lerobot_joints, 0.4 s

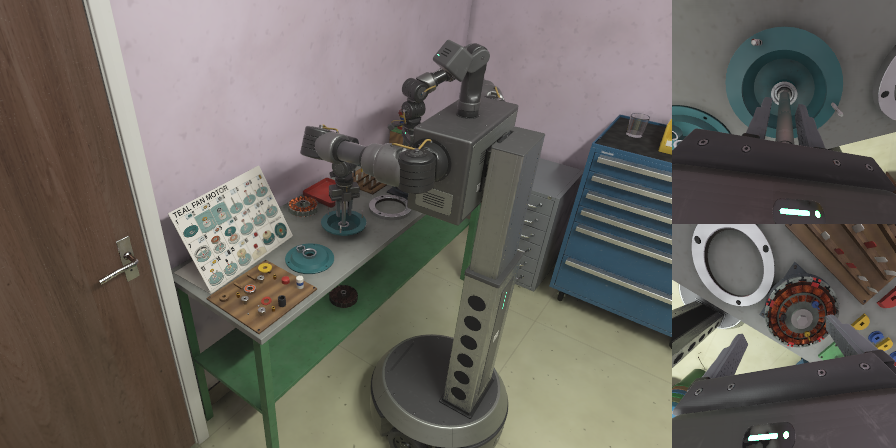R joints 110 54 -123 125 -70 1 -70, 419 -361 184, 0 0 -100, 73 -68 0, 110. L joints 87 -2 -115 83 -65 -1 -42, 491 9 64, 0 0 -100, -61 -79 0, 34. Torso joints 804. Base. Camera -494 1378 1121, 50 -67 -55, -80 -60 0
{"right_j1.pos": 110.4, "right_j2.pos": 53.6, "right_j3.pos": -123.3, "right_j4.pos": 124.5, "right_j5.pos": -69.6, "right_j6.pos": 0.7, "right_j7.pos": -69.6, "right_grip.pos": 100, "left_j1.pos": 86.8, "left_j2.pos": -2.3, "left_j3.pos": -114.7, "left_j4.pos": 83.1, "left_j5.pos": -65.4, "left_j6.pos": -0.5, "left_j7.pos": -41.6, "left_grip.pos": 31, "t1.pos": 803.5, "forward.pos": 0.0, "left.pos": 0.0, "turn_left.pos": 0.0}

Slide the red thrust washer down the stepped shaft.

{"right_j1.pos": 110.8, "right_j2.pos": 53.6, "right_j3.pos": -123.2, "right_j4.pos": 124.7, "right_j5.pos": -69.9, "right_j6.pos": 1.1, "right_j7.pos": -69.5, "right_grip.pos": 100, "left_j1.pos": 94.9, "left_j2.pos": -0.2, "left_j3.pos": -110.5, "left_j4.pos": 90.4, "left_j5.pos": -69.5, "left_j6.pos": 4.6, "left_j7.pos": -37.1, "left_grip.pos": 31, "t1.pos": 800.7, "forward.pos": 0.0, "left.pos": 0.0, "turn_left.pos": 0.0}
